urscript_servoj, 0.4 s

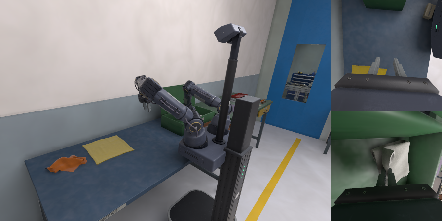R joints -16 76 -62 84 2 26 -7, 521 -466 843, 1 -62 -79, 1 -79 62, 6. L joints 54 35 75 95 -39 79 -63, 451 235 1092, 0 -26 -96, -100 1 0, 38. Torso joints 570. Base. Camera -501 1013 1523, 66 -67 -33, -70 -71 6
servoj([-0.2757, 1.3225, -1.0757, 1.4607, 0.0332, 0.4599, -0.1144]) # right
rq_move(240) # right
servoj([0.9380, 0.6150, 1.3049, 1.6553, -0.6861, 1.3843, -1.0993]) # left
rq_move(166) # left
set_torso([0.570])
set_base([0.000, 0.000, 0.0000])

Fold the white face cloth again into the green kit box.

servoj([-0.2875, 1.3282, -1.0757, 1.4654, 0.0352, 0.4636, -0.1062]) # right
rq_move(195) # right
set_base([0.000, 0.000, -0.0001])
